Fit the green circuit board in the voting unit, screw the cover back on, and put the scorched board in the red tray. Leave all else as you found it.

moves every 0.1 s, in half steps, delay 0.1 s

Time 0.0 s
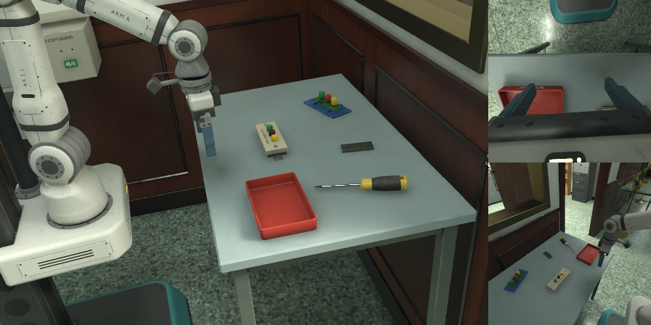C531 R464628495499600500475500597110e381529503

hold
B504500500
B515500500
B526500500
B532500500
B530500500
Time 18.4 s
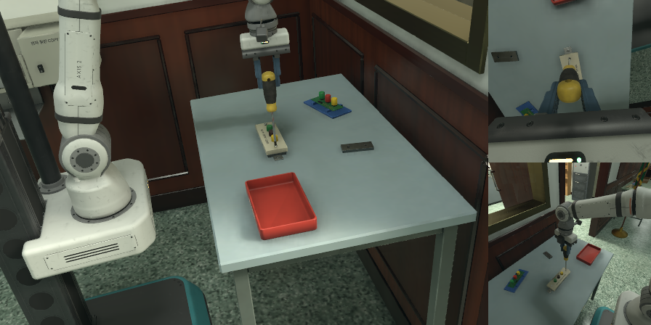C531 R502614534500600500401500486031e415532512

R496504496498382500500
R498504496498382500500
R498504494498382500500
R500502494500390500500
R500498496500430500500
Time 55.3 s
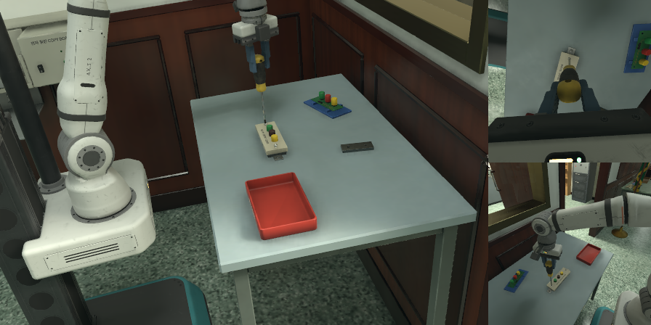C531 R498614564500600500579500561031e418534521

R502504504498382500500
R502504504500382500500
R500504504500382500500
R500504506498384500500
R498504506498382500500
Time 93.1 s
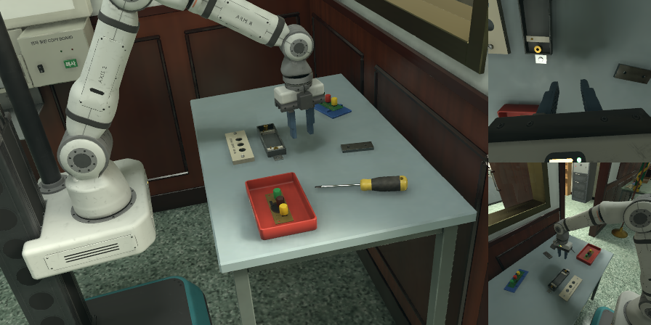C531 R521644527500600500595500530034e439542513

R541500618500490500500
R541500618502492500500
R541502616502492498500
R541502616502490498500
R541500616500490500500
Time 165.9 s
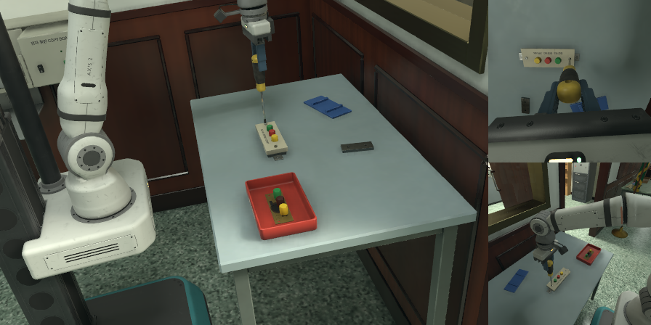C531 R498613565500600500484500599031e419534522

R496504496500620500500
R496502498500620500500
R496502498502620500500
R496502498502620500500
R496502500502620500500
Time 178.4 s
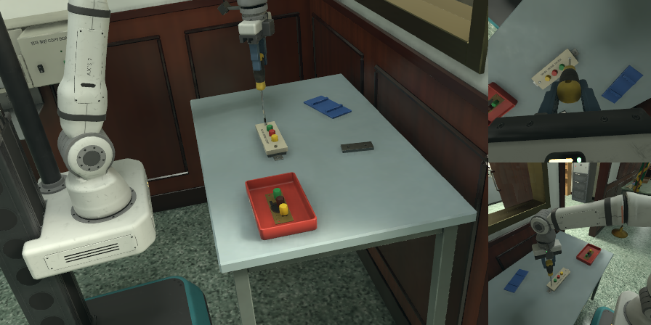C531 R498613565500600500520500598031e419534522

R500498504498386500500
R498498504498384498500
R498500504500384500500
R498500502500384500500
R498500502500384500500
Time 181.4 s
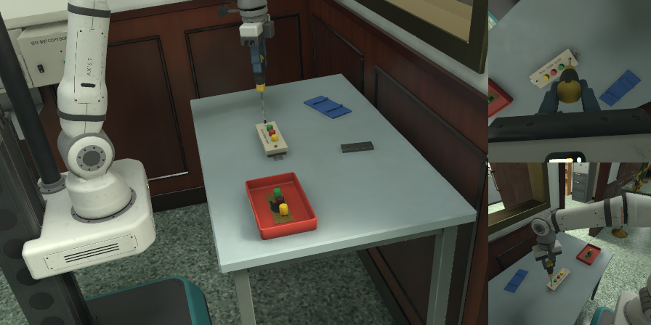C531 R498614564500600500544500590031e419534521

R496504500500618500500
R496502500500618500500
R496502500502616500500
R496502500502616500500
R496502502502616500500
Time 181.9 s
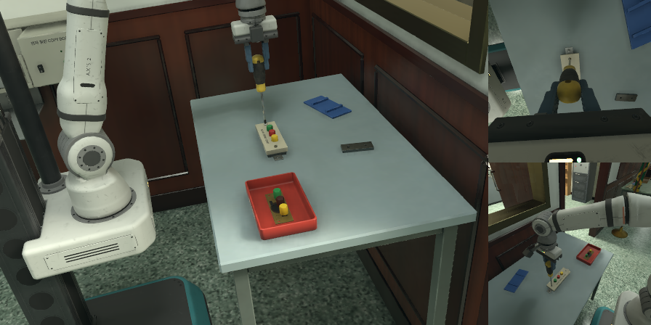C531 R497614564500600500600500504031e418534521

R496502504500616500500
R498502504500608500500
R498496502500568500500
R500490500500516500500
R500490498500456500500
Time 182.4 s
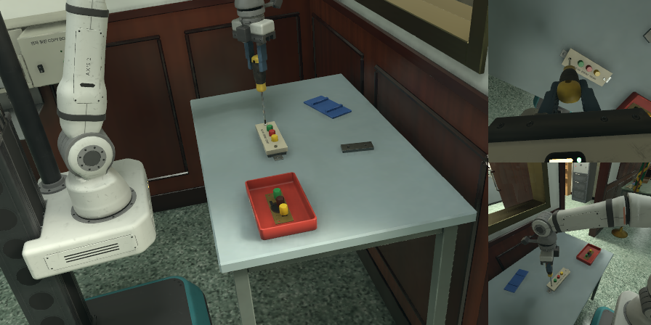C531 R496613565500600500570500428031e417534521

R502496498500410500500
R504500498500388500500
R504500498500384500500
R504498498500386500500
R504498500500386500500
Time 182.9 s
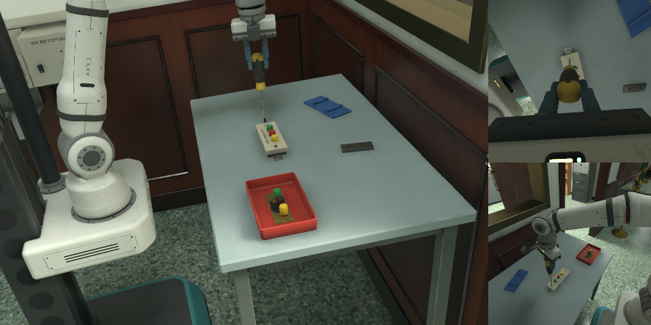C531 R497613564500600500600500508031e418534521

R504498502500384498500
R504500502498384498500
R504500502498384500500
R504500502498384500500
R502498502500386500500
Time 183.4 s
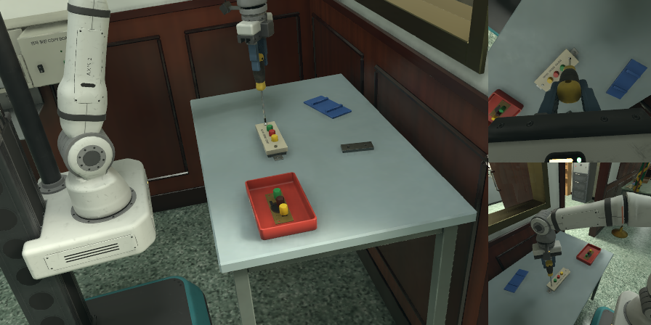C531 R498613565500600500530500595031e419534521

R500498504500386500500
R500500504498384500500
R498500504498384500500
R498498504500384500500
R498498504500384500500
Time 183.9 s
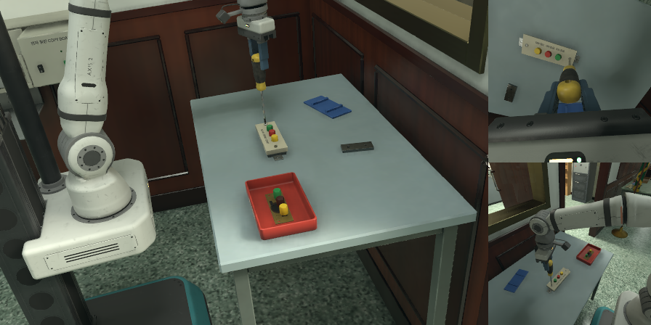C531 R498613566500600500438500579031e419534522

R498500504498384500500
R496500502498386500500
R496498500500386500500
R494498500500384500500
R494500500500384498500
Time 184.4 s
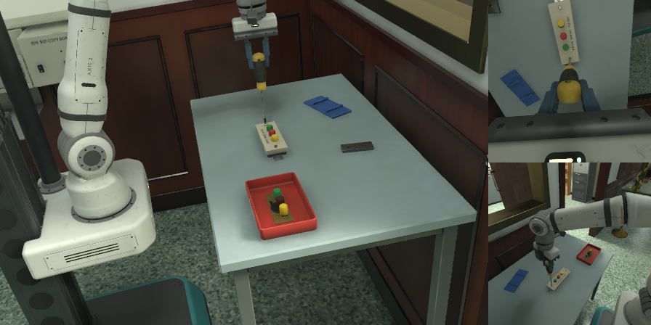C531 R497612566500600500401500483031e419534522

R496500500498392498500
R498504498498432500500
R500510500500476500500
R500510500
R500502500500500500500
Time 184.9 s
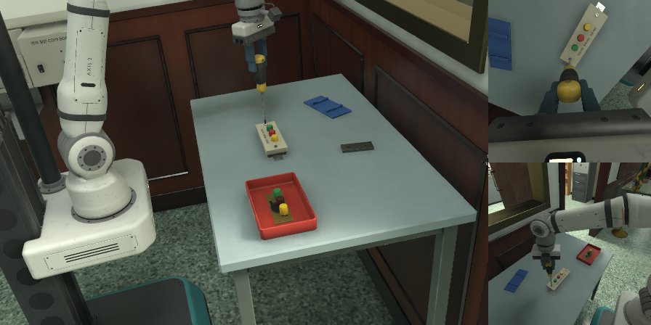C531 R496614566500600500430500428031e418534522

hold
hold
R502502500500548500500
R504502500500596500500
R504502500502616500500
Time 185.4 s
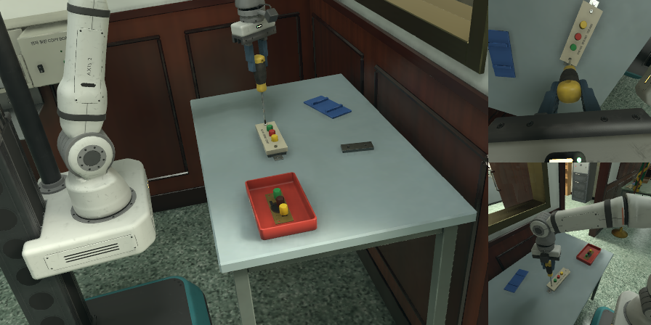C531 R497614566500600500416500446031e418534522

R504502500502618500500
R504502498500618500500
R504502498500616500500
R504502496502616500500
R502504496502618500500
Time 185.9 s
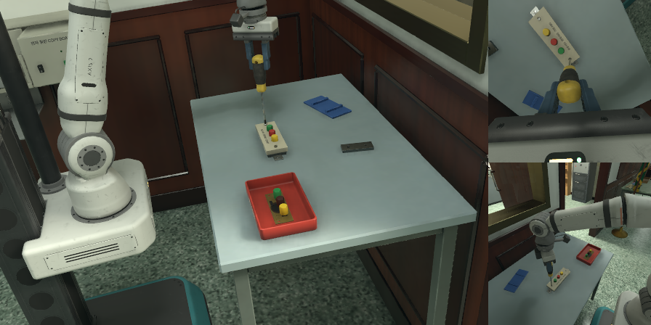C531 R498614566500600500413501549031e419534522

R502504496502616500500
R502502496500616500500
R502504496502616500500
R500504496502616500500
R498502498500616500500
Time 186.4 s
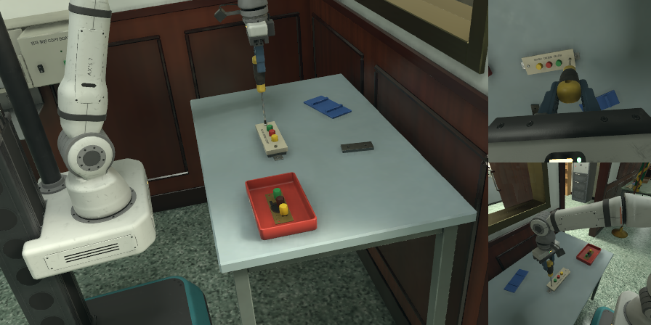C531 R498614565500600500502500600031e419534522

R498502498500616500500
R496502498500616500500
R496502498502616498500
R496502500500614500500
R496502500500614500500
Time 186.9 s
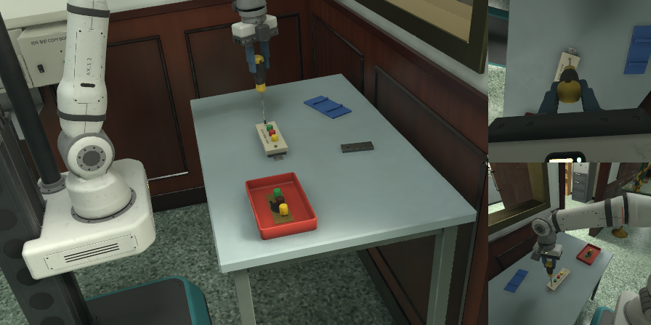C531 R497614564500600500589500545031e418534521

R496502500500616500500
R496502502500616498500
R496502502500616500500
R498502502500608500500
R498496502500568500500
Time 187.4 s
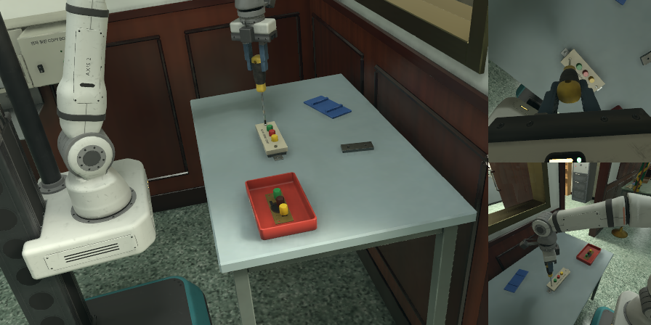C531 R496614564500600500582500443031e418534521

R500490500500516500500
R500490498500460498500
R502496498500416498500
R504500498498396500500
R504500498498394500500
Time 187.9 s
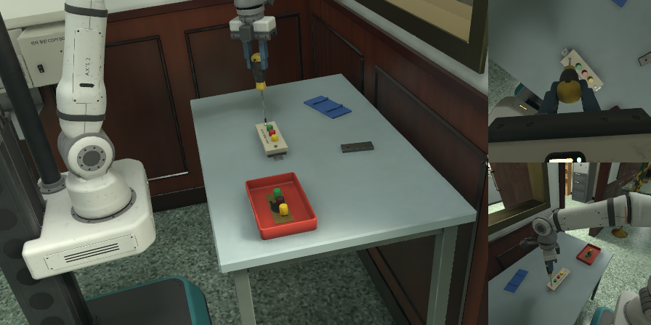C531 R496613564500600500596500472031e417534521

R504498498500396500500
R502498500500394500500
R504500500500394500500
R504500502498394500500
R504498502498394500500
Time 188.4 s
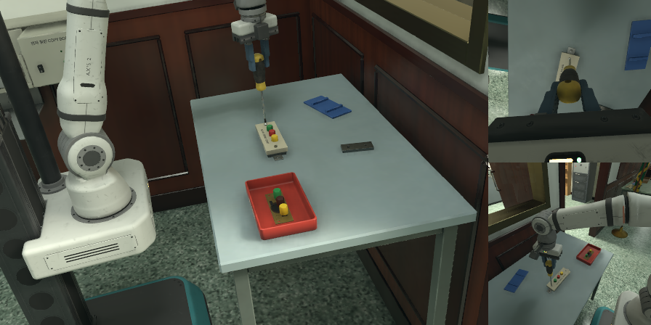C531 R497613564500600500582500557031e418534521

R502498502500394500500
R502498502500394500500
R502500504500394500500
R500500504498394500500
R500500504498394500500
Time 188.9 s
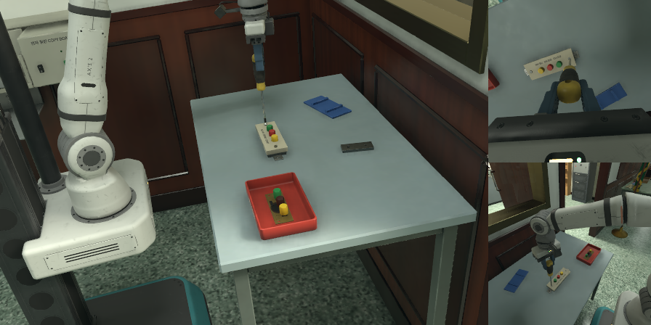C531 R498613565500600500498500600031e419534522

R498498504500394500500
R500500504500400500500
R500506502500438500500
R500510500500478500500
R500508500
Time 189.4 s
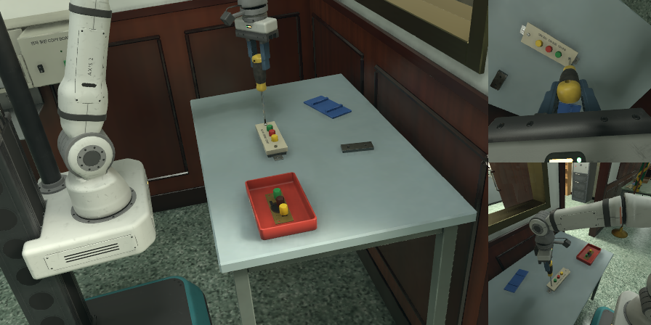C531 R498614566500600500429500570031e419534522

hold
hold
R500504498500550500500
R500504496502600500500
R500504494502618500500
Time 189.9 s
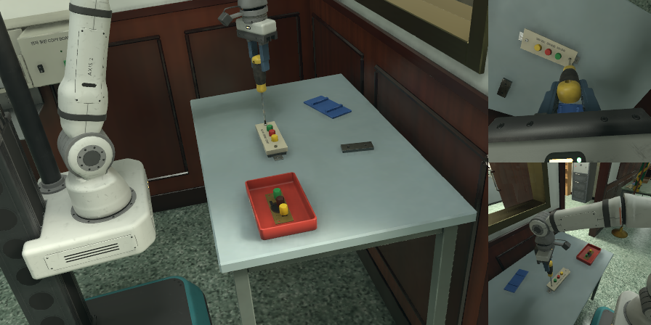C531 R498614566500600500447500585031e419534522

R500506496502616500500
R500506498500596500500
R500506498500574500500
R500506498502564500500
R498506498502564500500
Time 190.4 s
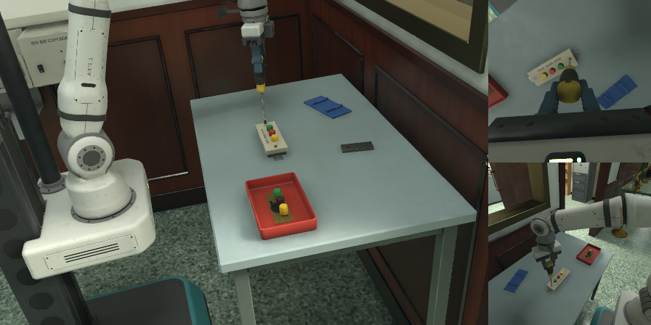C531 R498614565500600500531500595031e419534522

R498504498500564500500
R498504500500562500500
R498504500500562500500
R498504500500560500500
R500504498502548500500
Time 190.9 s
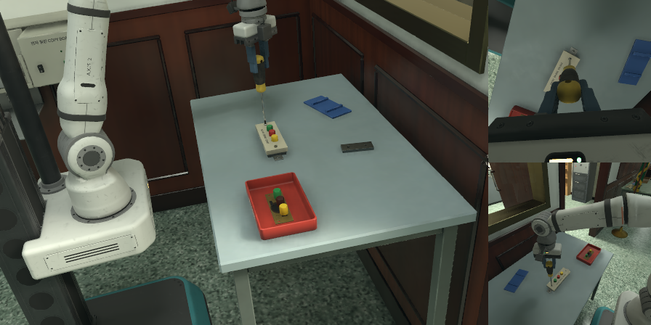C531 R497614564500600500580500561031e418534521

R500506498502532500500
R500506500500526500500
R500504502500524500500
R500506500500524500500
R500500500500498500500
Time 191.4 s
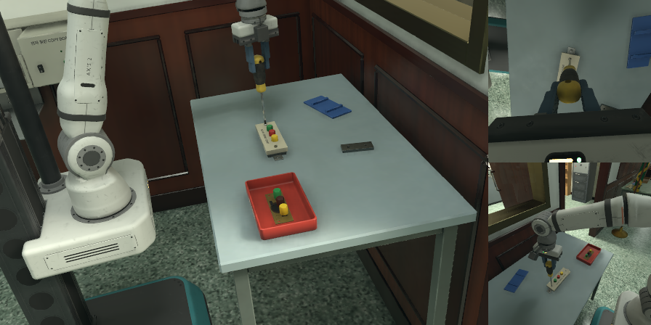C531 R497614564500600500590500543031e418534521

hold
hold
hold
hold
R500488500500500500507
R502474498
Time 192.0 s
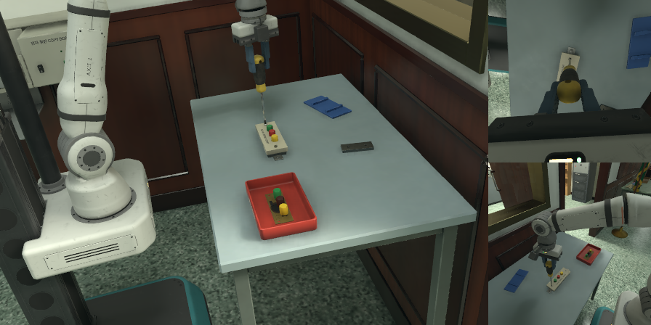C531 R497614564500600500589500545031e418534521

R504462490500496502500
R513460475500490504500
R533474439502480506500
R552492402503468512500
R563502381505460514500
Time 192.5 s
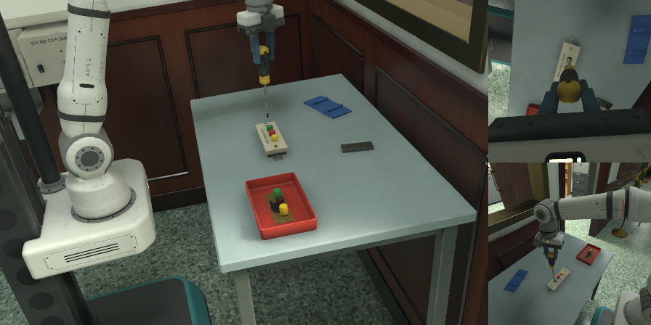C531 R502606555496600501583503555031e419534519

R565504377505458514500
R563502375505458514500
R565504375507458514500
R565506375509458514500
R565508375509458512500
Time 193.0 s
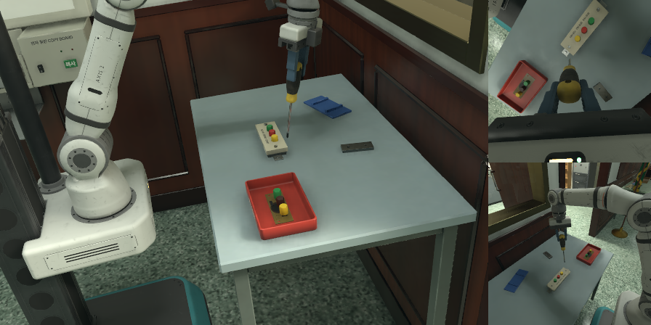C531 R520607522481598504555507583031e437540512

R565508375511458512500
R561512378511458512500
R555526390511464512500
R546544412510470510500
R530562449506482504500
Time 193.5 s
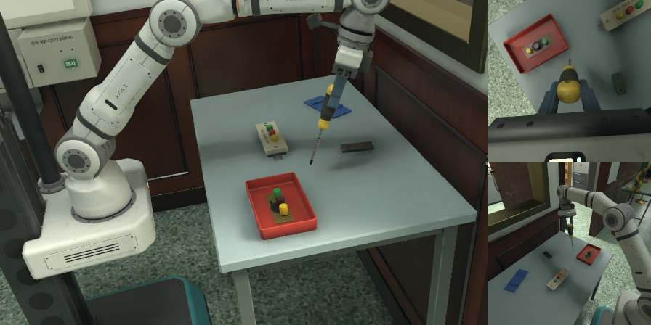C531 R536611490468594506521501598031e461558499

R521570483502494498500
R534560495498498490500
R560550490499498486500
R571550489499498482507
R569554489499498480500
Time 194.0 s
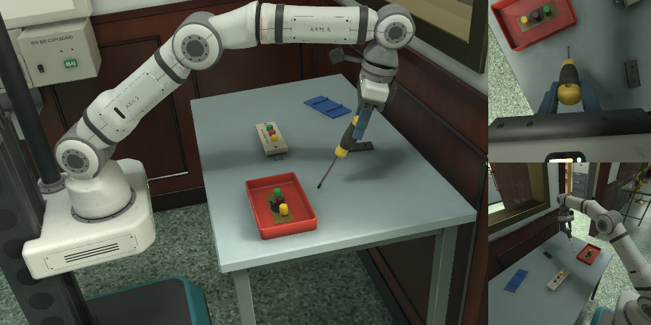C531 R548627485473596505515499599032e471570495

R560558490501500480500
R556566490501500480500
R550574492501500480500
R542576496501502480500
R530572497501502482500
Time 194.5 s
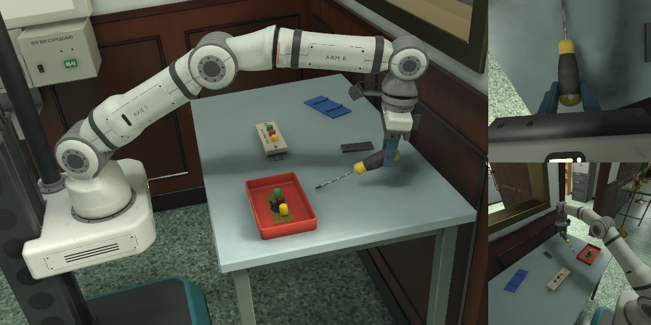C531 R563645482489599506514496599032e478580493

R520562497501502484500
R512548498501502486500
R508536500500502490500
R504518500
hold
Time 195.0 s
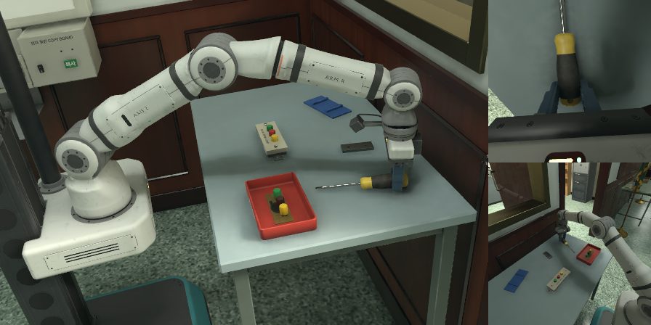C531 R567659482500600507515494599032e478581492

hold
hold
hold
R500498500500500500520
hold
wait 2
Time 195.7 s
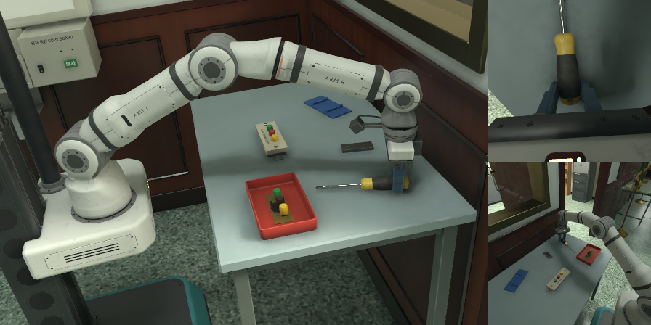C531 R568659482501600507515493599038e478581492

hold
hold
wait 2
R498468500500500500518
R498434502
R488410502
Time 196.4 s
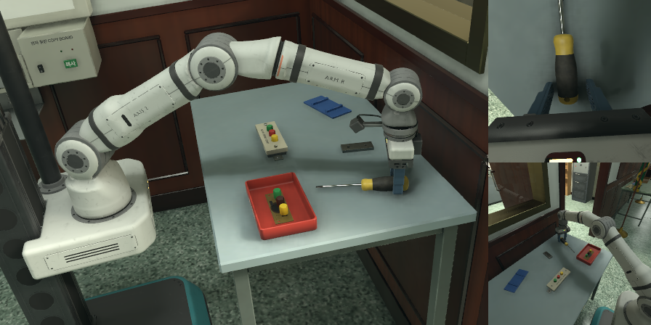C531 R567654482501600507515493599051e477579492

R476406503
R458406504
R450414506
R456434504
R468456503
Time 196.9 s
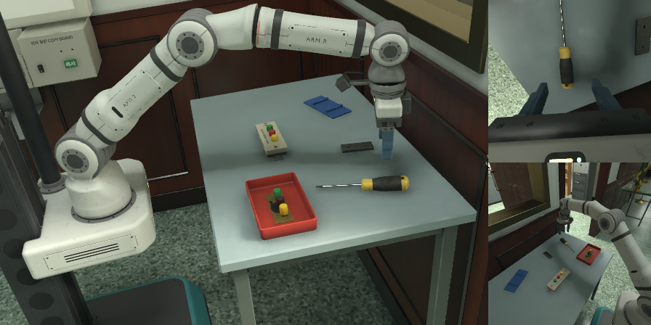C531 R559632483501600506515493599069e468566494

R482478501
R494492502
hold
hold
hold
